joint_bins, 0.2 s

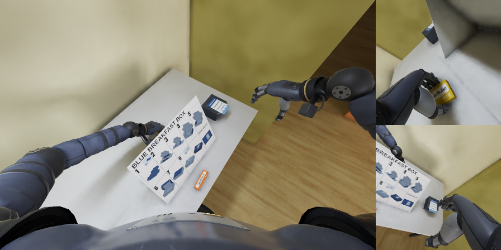R joints 17 66 -15 125 71 -66 -1, 457 -271 377, 6 0 -100, 77 64 4, 85, tips 15 -3 124, 21 97 126, 4 97 125, -12 98 122, -28 98 106. L joints 38 33 -78 64 69 -20 -17, 530 169 21, 0 0 -100, -73 69 0, 50, tips 16 -16 124, 21 -81 126, 4 -80 125, -12 -80 122, -28 -77 109. Torso joints 899. Base. Head 0 58. Camera 119 0 816, 53 0 -85, 0 -100 0

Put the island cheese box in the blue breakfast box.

128 128 128 128 128 128 128 226 128 128 128 128 128 128 128 128 128 128 128 128 128 128 128 132 135 130 138 127 121 132 93 128 128 128 128 128 128 128 128 128 128 128 128 128 128 128 128 128 128 128 128 128
